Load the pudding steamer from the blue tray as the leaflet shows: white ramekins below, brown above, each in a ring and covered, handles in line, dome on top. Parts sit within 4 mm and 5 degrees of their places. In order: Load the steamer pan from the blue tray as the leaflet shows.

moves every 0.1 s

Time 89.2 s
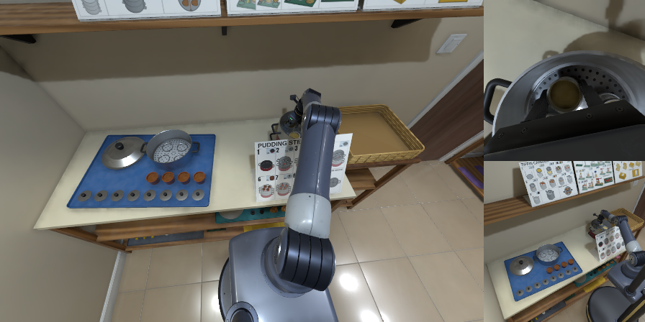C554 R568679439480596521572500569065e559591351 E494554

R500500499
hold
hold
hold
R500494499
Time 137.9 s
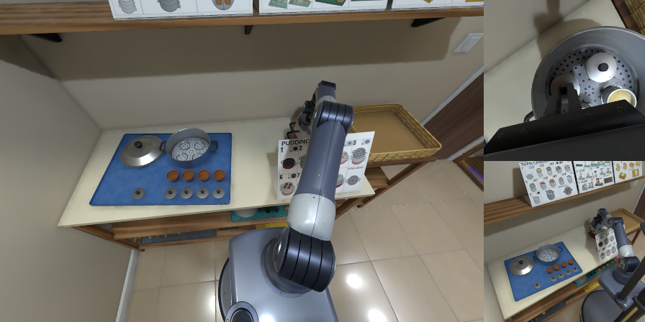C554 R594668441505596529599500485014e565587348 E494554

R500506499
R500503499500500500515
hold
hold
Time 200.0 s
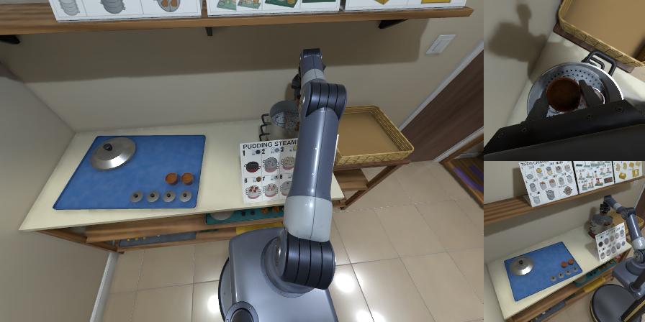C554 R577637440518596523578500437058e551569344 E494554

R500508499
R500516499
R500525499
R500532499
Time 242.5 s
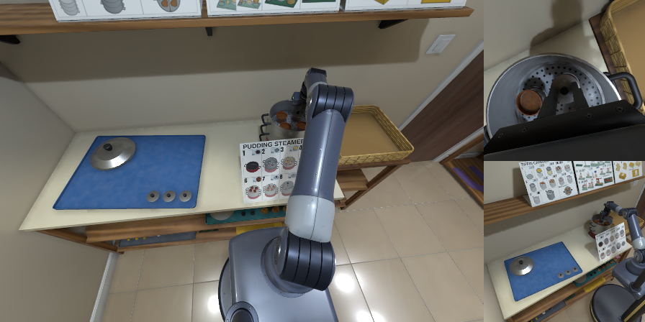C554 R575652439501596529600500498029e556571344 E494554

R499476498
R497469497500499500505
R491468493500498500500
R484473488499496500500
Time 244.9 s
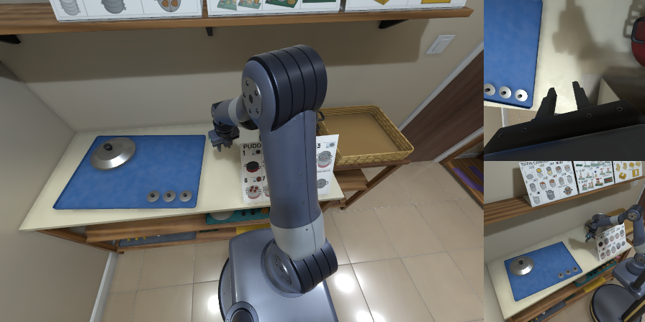C554 R480651374491598518589500546034e515537308 E494554

R460524472498493500500
R462527473498493500500
R463529473499494500500
R464530473499494500500
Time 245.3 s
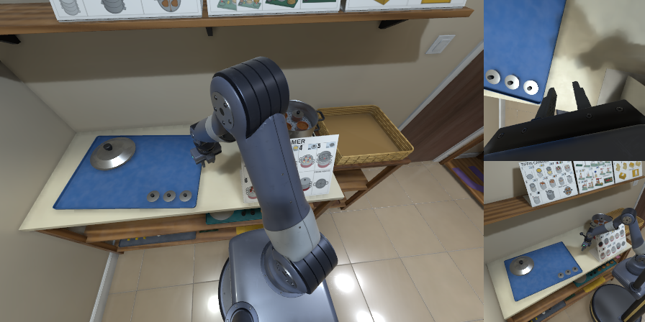C554 R463663362490598515584500555034e503542309 E494554

R464529474499493500500
R463529473499493500500
R463529473499493500500
R464529474499493500500
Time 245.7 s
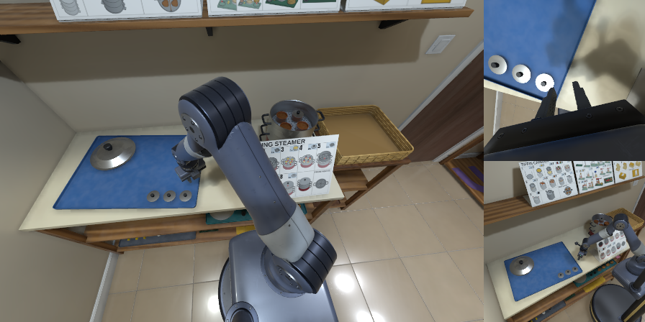C554 R446676351490599513578500563034e489550310 E494554

R469525478499494500500
R476520482499496500500
R484514487499497500500
R490508492
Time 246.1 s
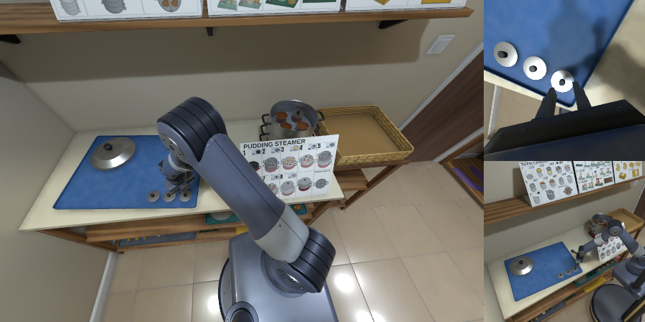C554 R435686343490599511573500568034e479558308 E494554

R496503496
hold
hold
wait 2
R501499500
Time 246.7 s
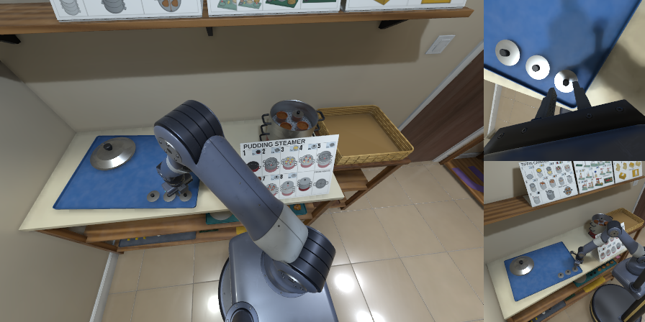C554 R434687342490599511573500569034e478559308 E494554

R502499501
hold
hold
hold
R501502499
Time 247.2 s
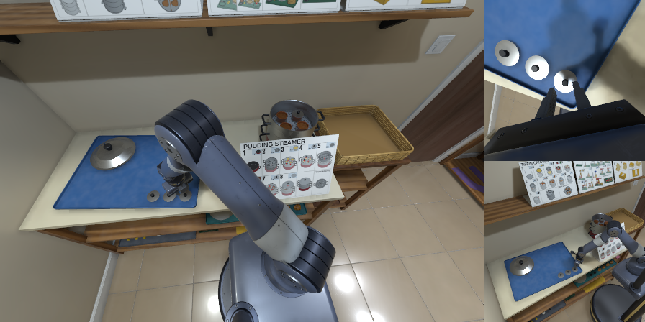C554 R434687342490599511573500569034e479559308 E494554

R500507500
R500514500
R500518500
R501519500
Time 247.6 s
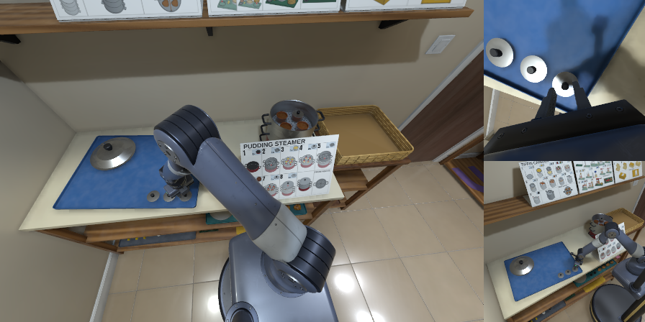C554 R434693343490599510573500569034e476562310 E494554

R501516500
R501511500
R501506500
R501502500
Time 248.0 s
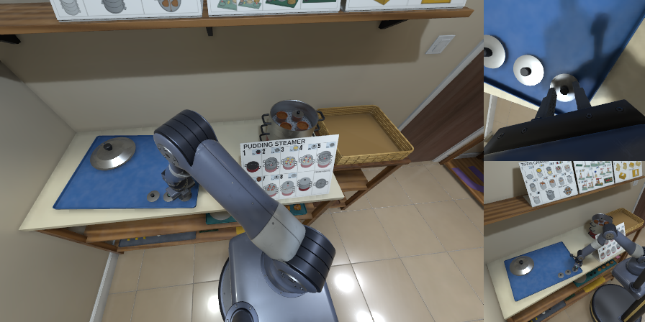C554 R434698343490599510573500569034e474566312 E494554

hold
R501499499500500500466
hold
hold
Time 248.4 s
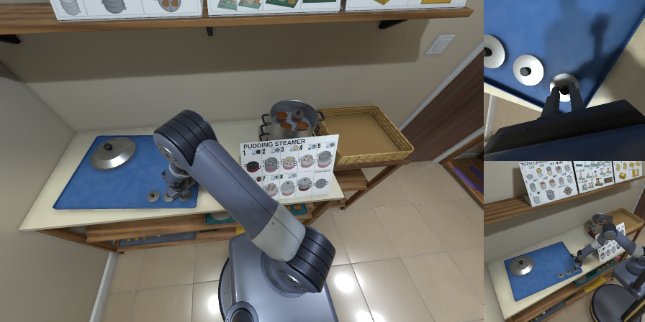C554 R434698343490599510573500569016e474567312 E494554

hold
hold
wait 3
R500494500
R501487500
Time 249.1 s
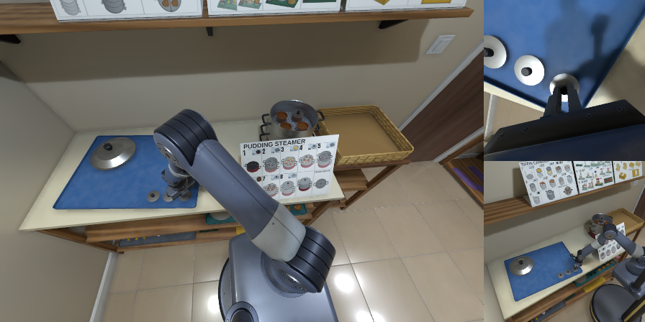C554 R434696343490599510573500569014e474566311 E494554

R501476500
R503467501
R508462505500502500500
R515461510500504500500
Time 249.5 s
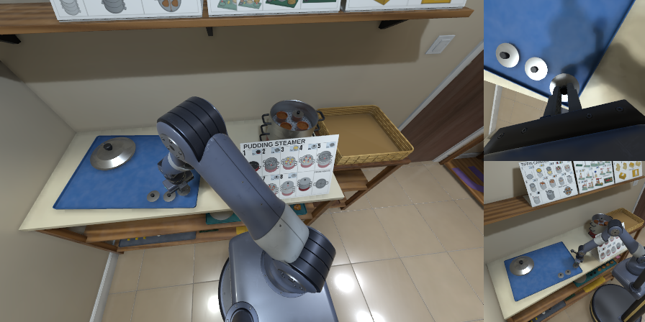C554 R436682344490599511574500567014e480557308 E494554

R526467519500506500500
R535473526500507500500
R540478531500508500500
R542479532500508499500
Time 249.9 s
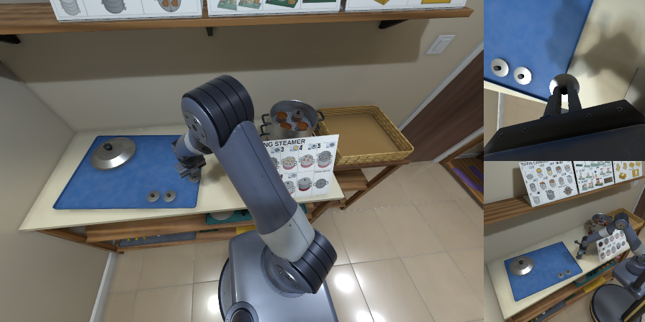C554 R451671356491599512581501559014e492548310 E494554

R541480532500508499500
R542480532501508500500
R542480532501508500500
R542480531500507500500
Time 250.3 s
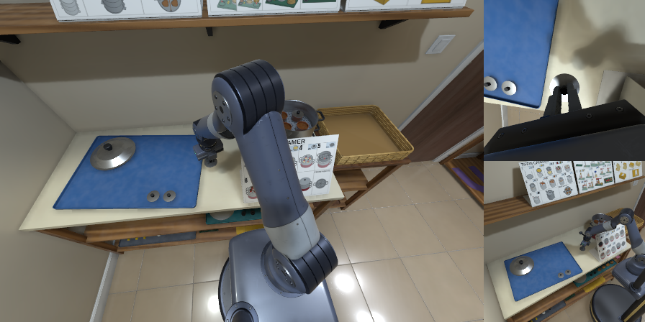C554 R469662370492599513587501549014e504544313 E494554

R542480531500507499500
R542480532500508499500
R541480532500508500500
R542480532501508500500
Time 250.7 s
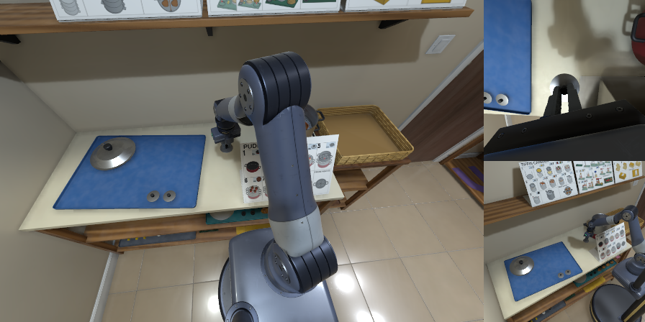C554 R487654384494599513592501539014e514542316 E494554

R542480532501507500500
R542480532500507500500
R542480532500508499500
R542480531500508499500
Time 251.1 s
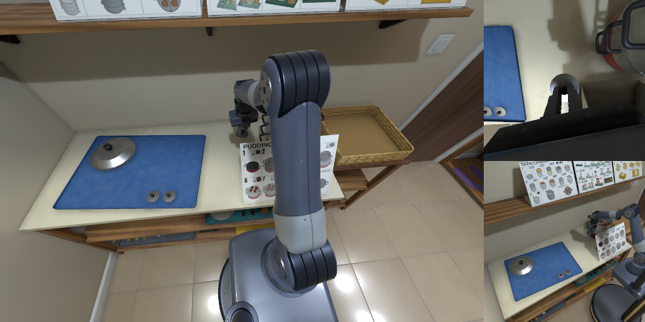C554 R504645398496599514596500528014e523542320 E494554

R542480532500508500500
R542481532500508500500
R542483532501507500500
R543486532501507500500
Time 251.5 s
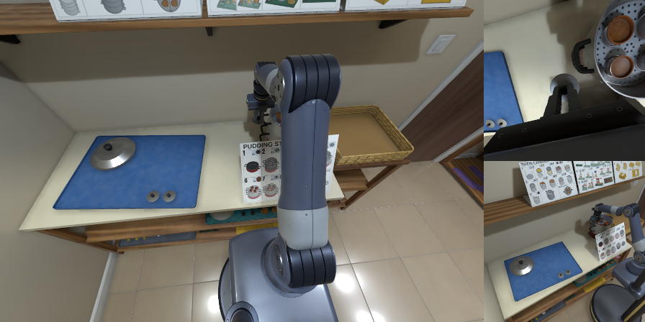C554 R523638412497599514599501517014e530546326 E494554

R544491533500508500500
R544495533500508499500
R544498533501508499500
R543499532501507500500
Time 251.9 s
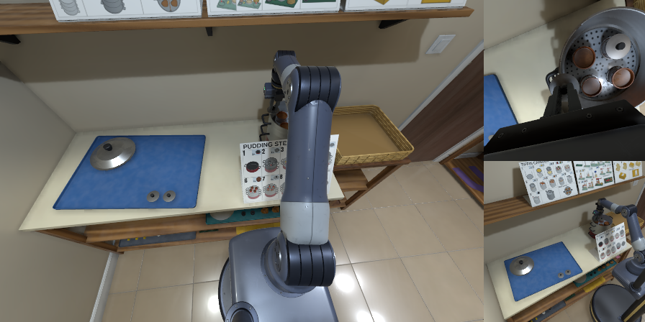C554 R542636427499599514600500505014e538555335 E494554

R538499528500506500500
R531499523500505500500
R521499515501504500500
R513500509
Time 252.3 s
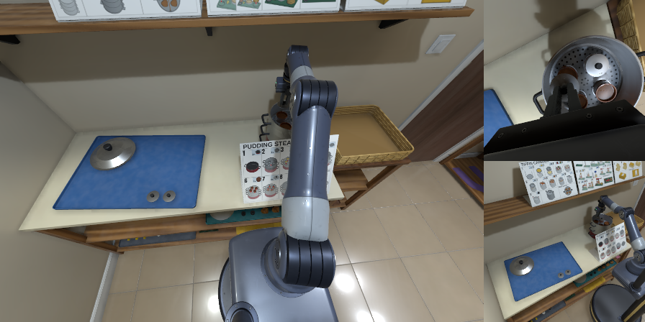C554 R553636436499599514600501498014e544567344 E494554

R506499503501501499500
hold
hold
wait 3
R499499499
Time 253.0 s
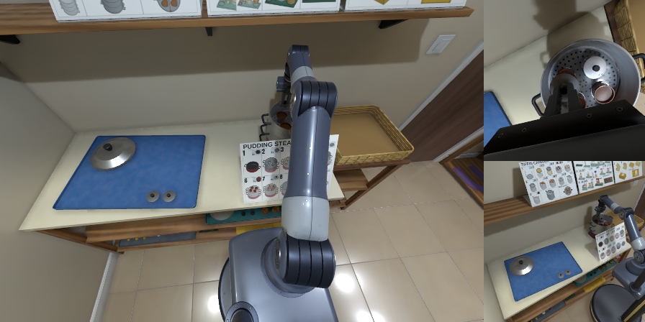C554 R554636437500599515600500498014e545568344 E494554

hold
hold
hold
R500503499
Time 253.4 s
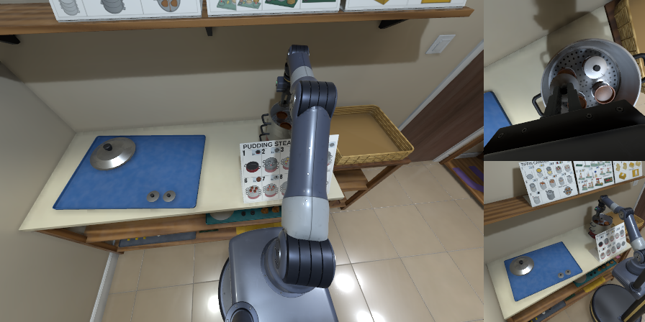C554 R554636437500599515600500498014e545568344 E494554

R501509499
R501518500
R501524500
R501526499
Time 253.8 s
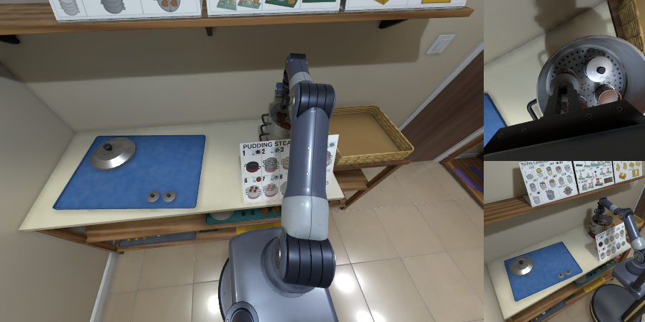C554 R554645437500599515600500498014e545570345 E494554

R501525498
R500518499
R500512499
R500506499
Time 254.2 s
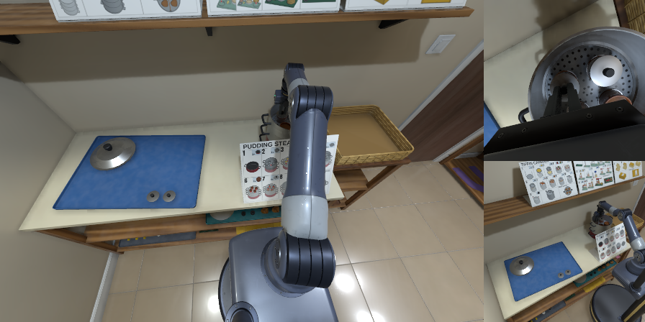C554 R554653437500599515600500498014e545573347 E494554

R500503499500500500515
hold
hold
hold
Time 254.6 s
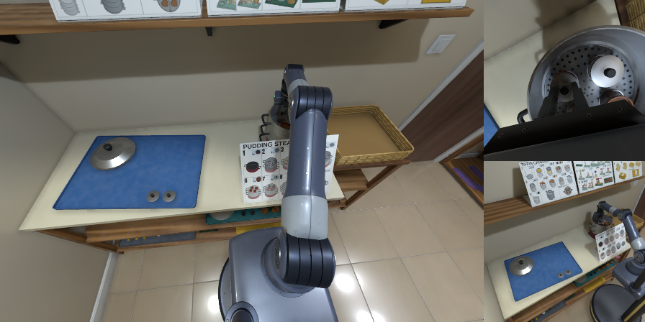C554 R554653437500599515600500498029e545573347 E494554

hold
hold
R500494499
R500488499
R500478498
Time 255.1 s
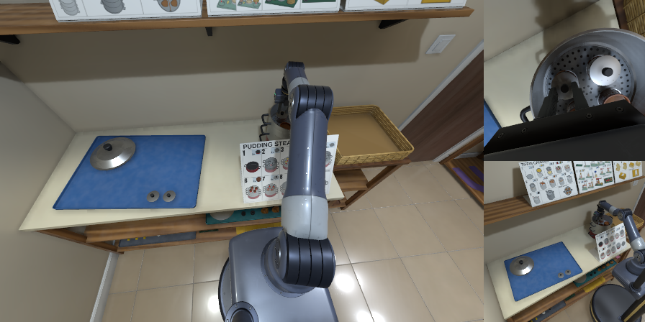C554 R554650437500599515600500498029e545572346 E494554

R498470497500499500505
R493468494499498500500
R485473489499496500500
R475483483499495500500
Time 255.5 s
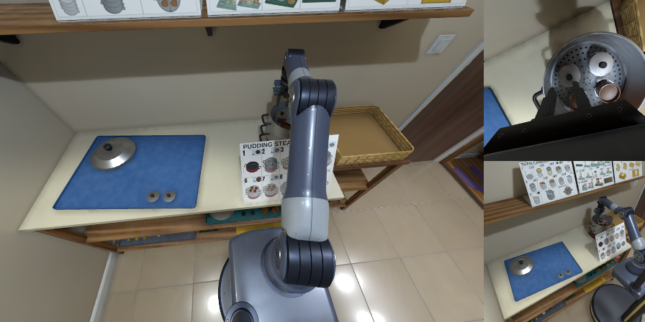C554 R549638434500599514600500502034e543566343 E494554

R465492476499494500500
R459499471499494500500
R456501469499494500500
R455503468498493500500
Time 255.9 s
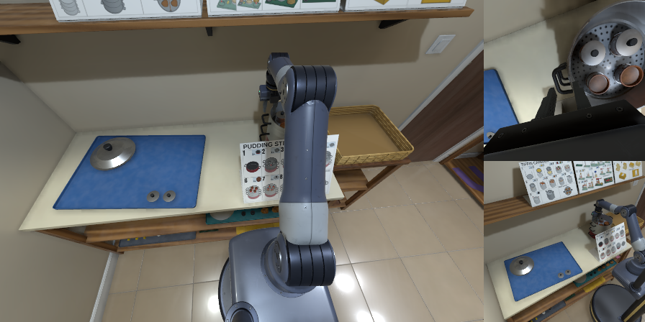C554 R532638422499599512599500511034e536555335 E494554

R456504468498493500500
R457507469498493501500
R457510469499493501500
R457514470499494500500
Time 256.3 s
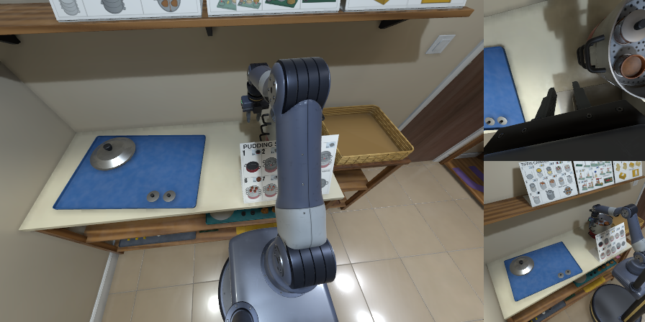C554 R512642409498599510598500522034e527548328 E494554

R458516470499494500500
R459518471498493500500
R459518471498493500500
R458518471499493500500
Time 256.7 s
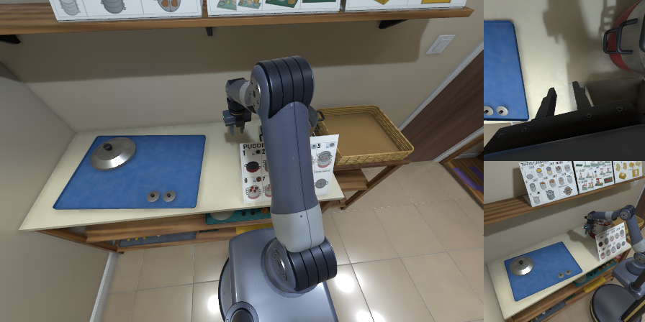C554 R494650396498600508595500531034e519546324 E494554

R459518470499493500500
R459518470499493500500
R460518471499494500500
R460518471499494500500
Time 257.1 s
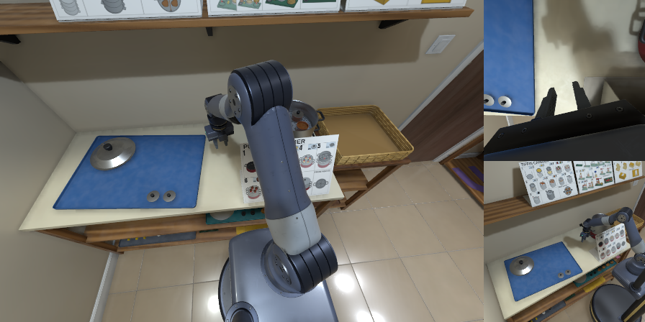C554 R476658384498600506591500540034e509547321 E494554

R459518471498493500500
R459519471498493500500
R459519471499493500500
R460518471499493500500
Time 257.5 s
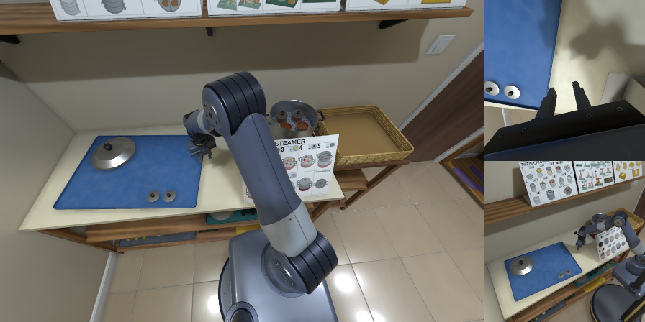C554 R458667371498600504587500550034e498551319 E494554

R460517471499494500500
R460518471499494500500
R459518471499493500500
R460518471499493500500
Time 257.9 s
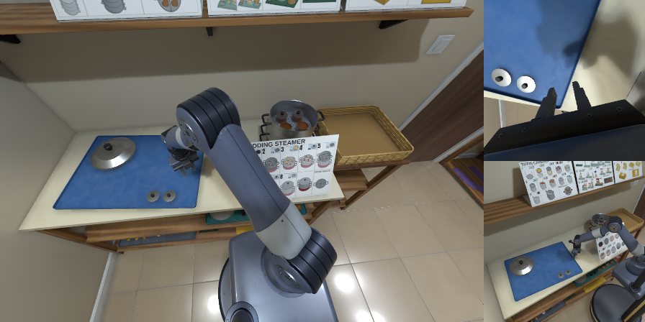C554 R439675359499600502581500558034e486557316 E494554

R460518471499493500500
R460518472499494500500
R461518473499494500500
R466515476499494500500
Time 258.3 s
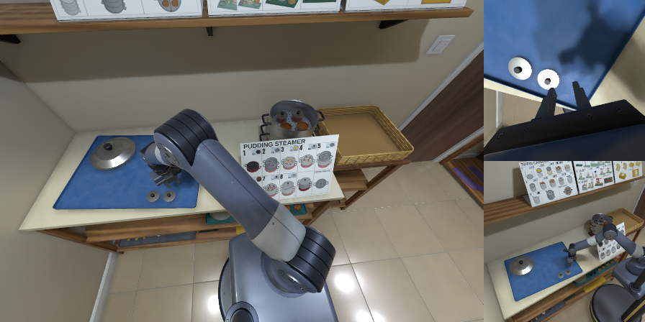C554 R422683347500600501575500566034e474566311 E494554

R473512480499495500500
R482508486
R490504492500499500500
R496501496500499500500
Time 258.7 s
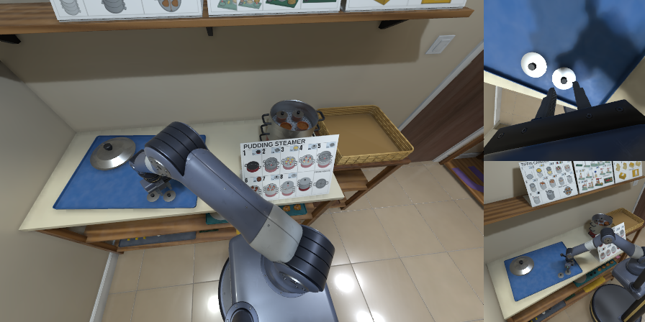C554 R415686342500600500573500569034e469572309 E494554

hold
hold
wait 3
R502499500
hold
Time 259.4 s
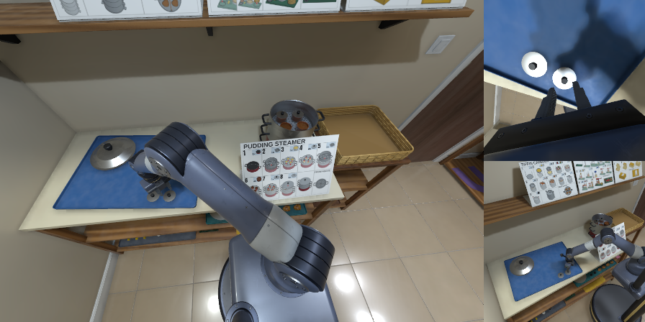C554 R415686342500600500572500569034e469572309 E494554

R501499500
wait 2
R501503500
R500507500
R500514500
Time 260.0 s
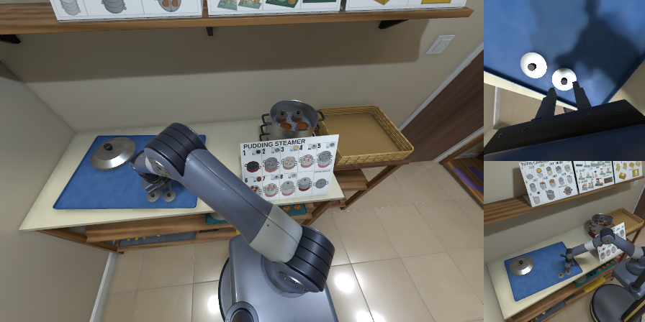C554 R415688342500600500572500569034e468573309 E494554

R500519500
R500519500
R501516499
R501511499
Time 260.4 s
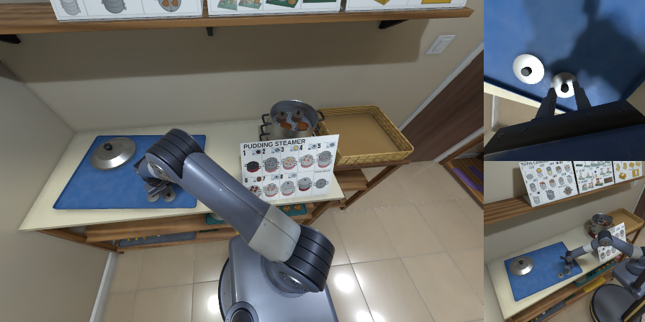C554 R414696342500600500572500569034e466578310 E494554

R501507499
hold
R501500500
R501499500500500500466
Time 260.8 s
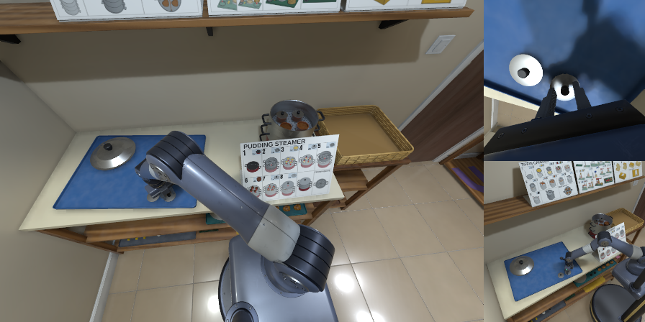C554 R414698342500600500572500569034e465580311 E494554

hold
hold
hold
hold
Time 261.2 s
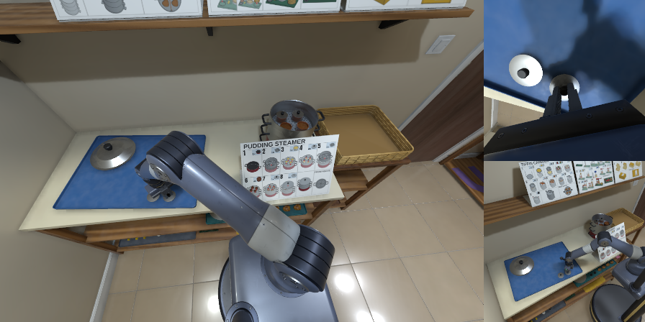C554 R414698342500600500572500569015e465580311 E494554

hold
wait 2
R501494499
R501488499
R501478500
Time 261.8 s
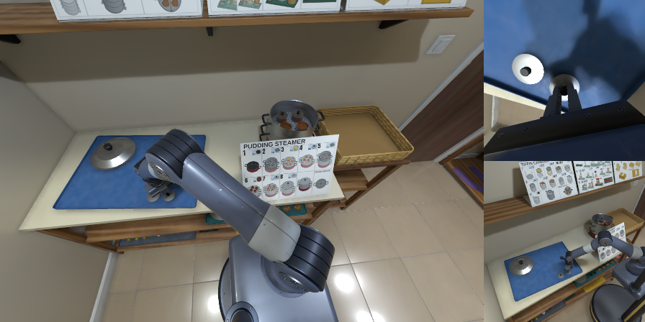C554 R414695342500600500572500569014e466578310 E494554

R502469501500501500500
R507462504500502500500
R514462508500503500500
R525468515500505500500
